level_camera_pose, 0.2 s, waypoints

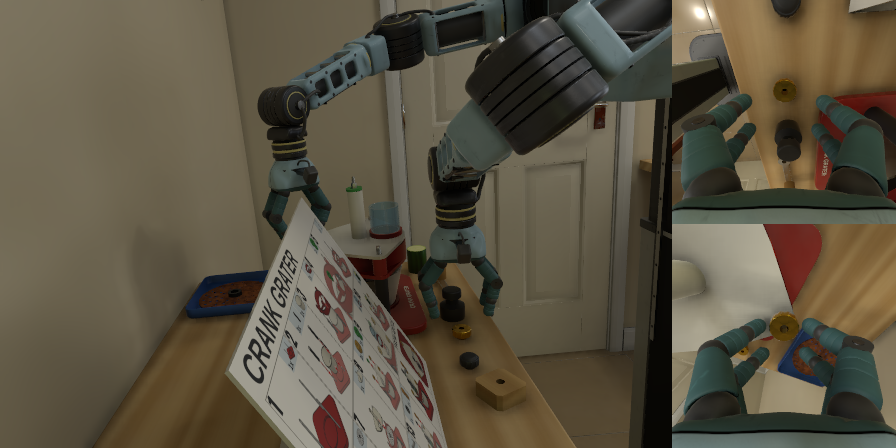R -91 259 890, 0 100 0, -89 0 -46, 36, tips 18 -26 131, 19 26 131, -19 26 131, -19 -25 131. L 160 365 757, 0 100 -1, -99 0 10, 66, tips 18 41 131, 19 -41 131, -19 -41 131, -19 41 131. Base. Camera 414, -3 27 96, 99 10 0
R477565472500600500411500454036t500500500i500500500m500500500r500500500 L540591439500600499401500510066t500500500i500500500m500500500r500500500 B500500500

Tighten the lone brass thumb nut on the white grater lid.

R477565473500600500411500454036i500501500r500501500 L540591439501600499401501511067i500499500
